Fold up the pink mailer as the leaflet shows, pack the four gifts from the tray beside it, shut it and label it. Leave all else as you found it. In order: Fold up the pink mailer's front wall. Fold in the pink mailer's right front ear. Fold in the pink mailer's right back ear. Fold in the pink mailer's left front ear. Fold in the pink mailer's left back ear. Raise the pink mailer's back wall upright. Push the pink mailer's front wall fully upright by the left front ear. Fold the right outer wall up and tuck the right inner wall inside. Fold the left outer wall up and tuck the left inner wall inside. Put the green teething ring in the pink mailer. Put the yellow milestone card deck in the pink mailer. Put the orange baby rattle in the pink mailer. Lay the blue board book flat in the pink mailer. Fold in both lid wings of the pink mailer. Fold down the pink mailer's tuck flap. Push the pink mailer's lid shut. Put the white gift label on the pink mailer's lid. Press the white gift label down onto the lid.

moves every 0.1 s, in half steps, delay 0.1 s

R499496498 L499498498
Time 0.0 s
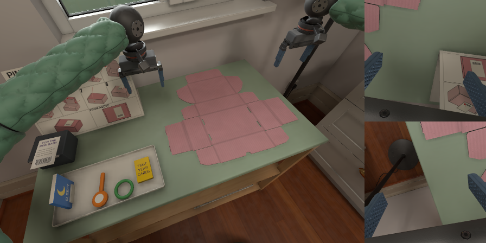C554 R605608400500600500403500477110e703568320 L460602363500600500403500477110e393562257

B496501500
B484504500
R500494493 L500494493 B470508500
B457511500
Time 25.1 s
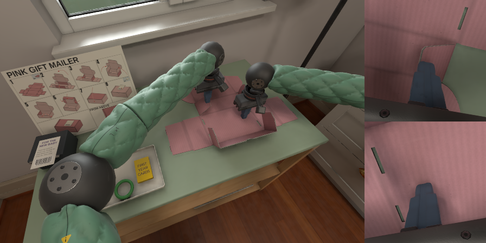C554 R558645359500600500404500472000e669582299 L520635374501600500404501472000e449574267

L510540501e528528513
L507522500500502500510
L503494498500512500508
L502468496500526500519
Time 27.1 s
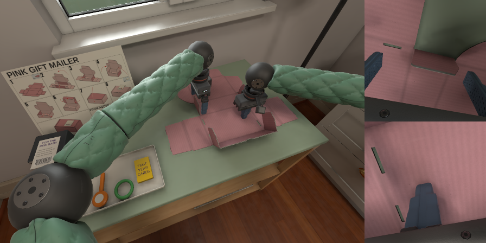C554 R558645359500600500404500472000e670582299 L509630368500600499472501596110e439574263

hold
hold
R501516497 L499512498
R501522497 L501526494
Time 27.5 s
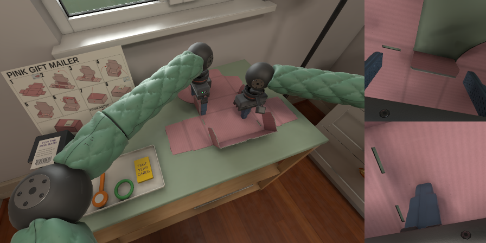C554 R558645359500600500404500472000e670582299 L509631368500600500472500596110e438575262

L503516486
L503494479
L506472472493502497500e504494502
L508458466485502496500e511490505
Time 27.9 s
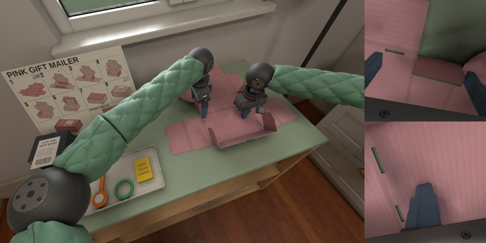C554 R558645359500600500404500472000e670582299 L510633366500600500472500596110e437576262

L511456459482500495500e512492507
L512462453483500497500
L517474446486500497500
L516484441
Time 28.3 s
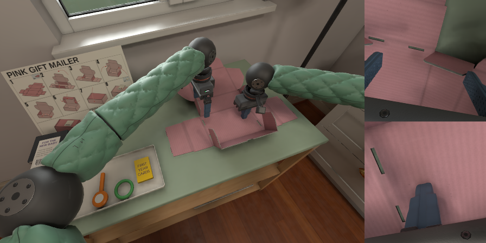C554 R558645359500600500404500472000e670583299 L512624358503599490473510596110e436572261

L515494440493500497500
R499522498 L515504440492500498500e484510491
L517510438483500497500e492512496
L514518442479502494500
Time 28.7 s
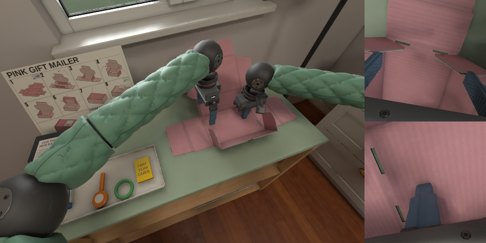C554 R558645359500600500404500472000e670583299 L515621346503599488472513595110e431571258

L509528463491502497500
L503534483506500501500
L500532500506500501500
L498528511497500499490
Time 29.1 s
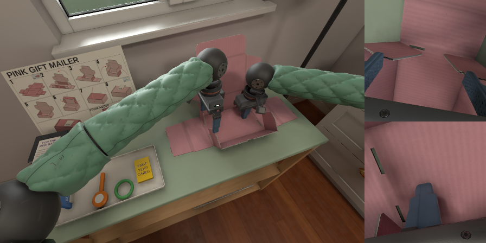C554 R558645359500600500404500472000e669583299 L517623340503599490473511596108e428572256

L498528516
L500532514493502497475
L501532512497502499500
L499530510503500501487
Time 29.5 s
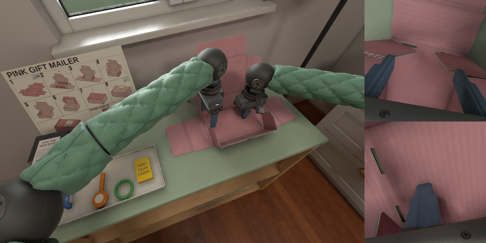C554 R558645359500600500404500472000e669583299 L517624344502600492472508596080e429572256

L499534513508502502500
L498528511514502503490
L499530506508502502500
hold
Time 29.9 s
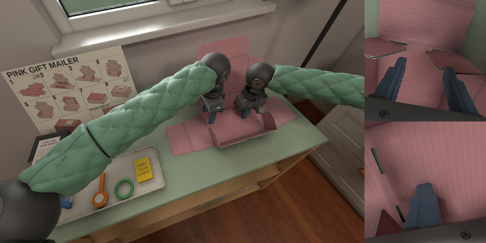C554 R558645359500600500404500472000e669583299 L517626346499600504472496596051e428572256

hold
hold
L497522499512498504500e491504494
L498522497529496507500e482496488
L497522492
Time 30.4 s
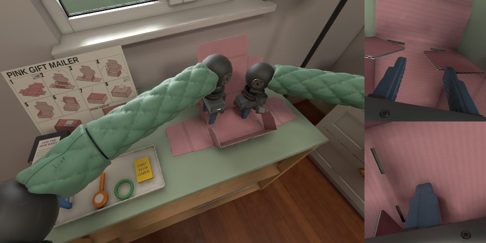C554 R558645359500600500404500472000e669583299 L517626346497599510472490595052e427571255

L499522491496500498491
L501522490479500494500
L501524490474500493478
L499522496479500494500
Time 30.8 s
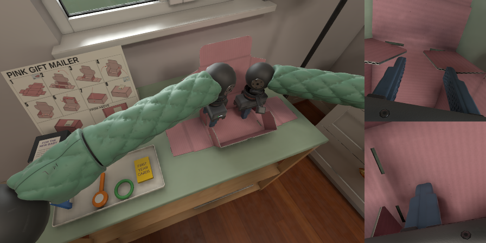C554 R558645359500600500404500472000e669583299 L518627345496599514471486595051e425571254

hold
L497512499
hold
hold
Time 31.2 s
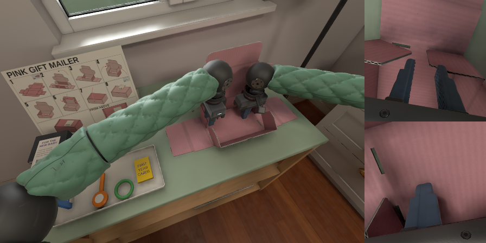C554 R558645359500600500404500472000e669583299 L518629344499600506471494596029e426572255

L495502503482500495506
L494494506467498491519
L494490506465498490500
L493496507470500491522
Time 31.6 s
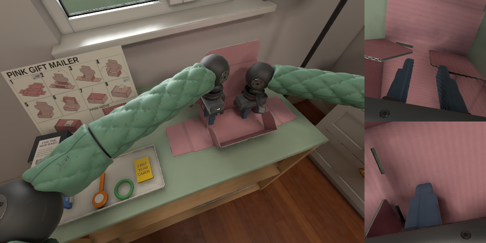C554 R558645359500600500404500472000e669583299 L518626344502600494471506595043e429573257

L494498506478500493500e531512521
L495506503485500496520
L497506495
L498516489494500499517
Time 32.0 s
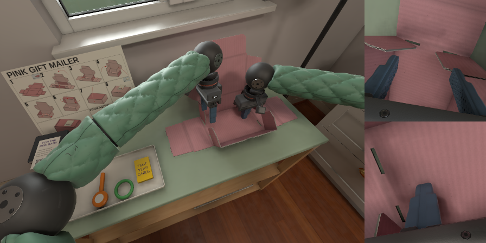C554 R558645359500600500404500472000e669583299 L517622345507598480471521593080e433573259

L499516484500500500500
L500522478501500502513
L501520476501498502500
L502524477503498501500
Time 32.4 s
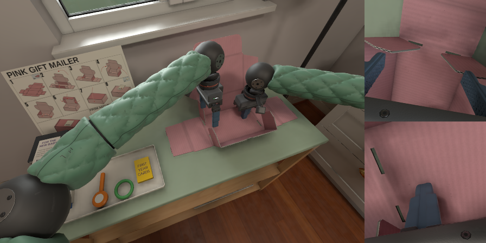C554 R558645359500600500404500472000e669583299 L517621343505598483471518594108e431572258

L501526483511500502500
L501526490518500505500
L499522496512500504500
hold
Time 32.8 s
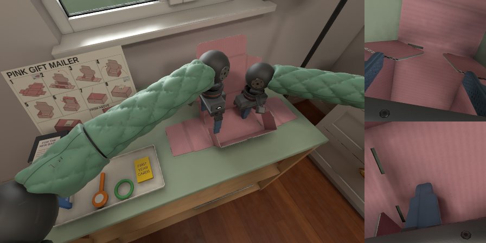C554 R558645359500600500404500472000e669583299 L518624340502600495471505595108e427572255

L501516497
hold
hold
L500516500
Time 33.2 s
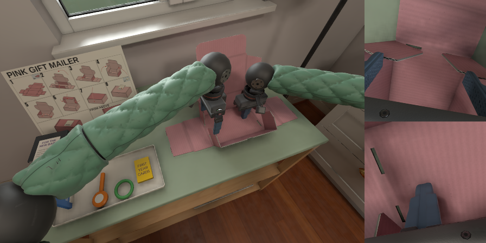C554 R558645359500600500404500472000e669583299 L518624340501600496471504596108e426571255

L499518503500500500490e510506508
L499520503497500499500e510510508
L499522503496500498478
L499522503496500498500
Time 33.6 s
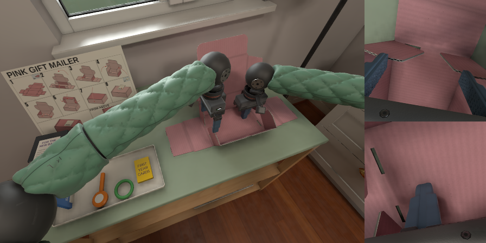C554 R558645359500600500404500472000e669583299 L518624341501600495471505595088e427571255

L501520502497500499489
L501522502497500499500
L501522502497500499490
L499524503
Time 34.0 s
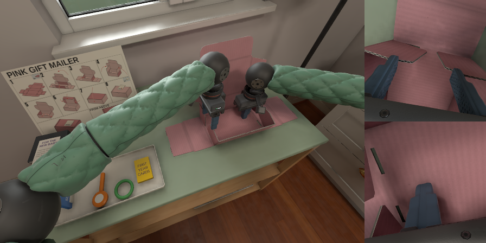C554 R558645359500600500404500472000e669583299 L518626342502600493471507595062e428572256

L499522503499500498490
L499526503
L501522502502500499492
hold
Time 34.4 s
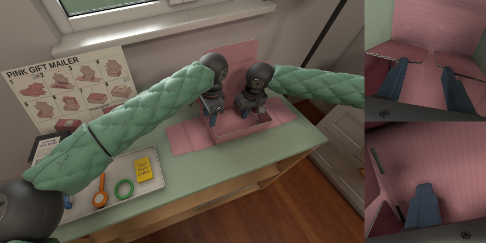C554 R558645359500600500404500472000e669583299 L518627343502600493471508595038e428573256

L501518497
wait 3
R499518498
R495498496
R490468492
R487422487
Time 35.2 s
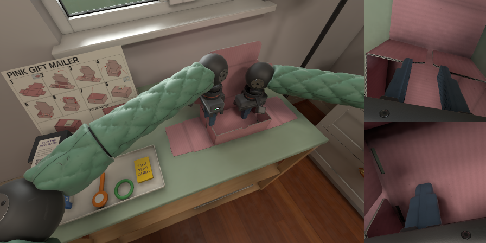C554 R558645359500600500404500472000e669583299 L518627343503600493471507595035e428573256

R495388489e491452501
R529394497
R566414509
R597452519
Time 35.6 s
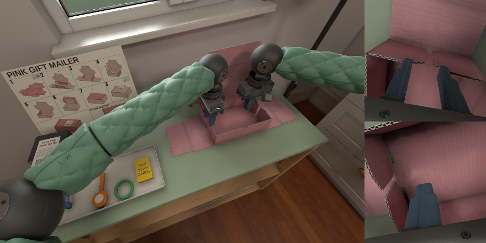C554 R559625358500600500404500472000e671574298 L518627343503600493471507595036e428573256

R611480527e560502472
R615508529e561508469
R611524529
R608536529
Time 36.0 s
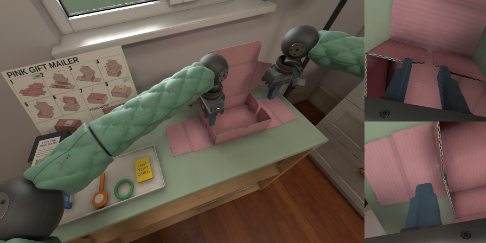C554 R582620363500600500404500472000e686572291 L518627343503600493471507595036e428573256

R606540530
R597556527e538528477
R582570522500498500500e526532485
R562568517e518528488
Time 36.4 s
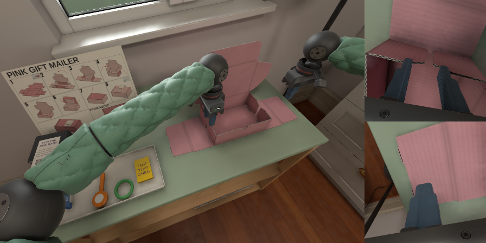C554 R605630370500600500404500472000e697578284 L518627343503600493471507595036e428573256

R538552511502498499500e507524496
R519526504
hold
hold
